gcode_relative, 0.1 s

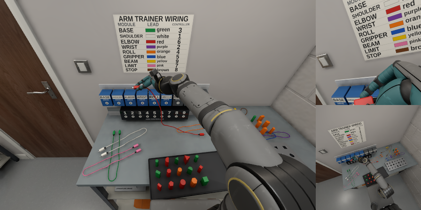R 502 244 385, 7 90 -44, 100 -8 0, 0, tips 1 30 103, 14 46 105, 5 38 53. Base. Camera 25 158 667, 77 -1 -63, -1 -100 0

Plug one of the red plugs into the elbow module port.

G91 G1 X0.0 Y-1.4 Z0.2 A0.0 B0.0 C0.0 S0.5
M100 (base) 0.0 10.6 0.0
